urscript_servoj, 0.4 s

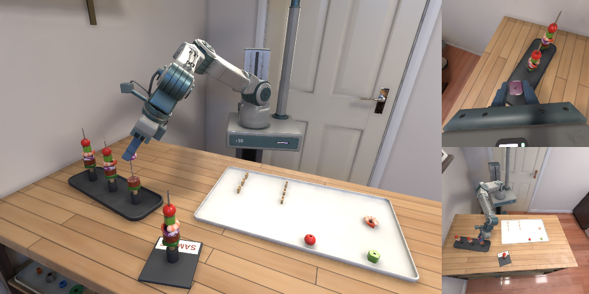R joints 48 61 62 62 -86 82 -88, 681 -361 171, 7 -57 -82, -99 -12 0, 32. Torso joints 545. Camera 1259 -88 471, -90 -5 -42, -7 100 3
servoj([0.8297, 1.0574, 1.0758, 1.0771, -1.5018, 1.4300, -1.5371])
rq_move(180)
set_torso([0.545])

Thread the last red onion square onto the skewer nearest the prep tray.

servoj([0.8382, 1.1138, 1.0434, 1.1385, -1.5457, 1.3689, -1.4567])
rq_move(182)
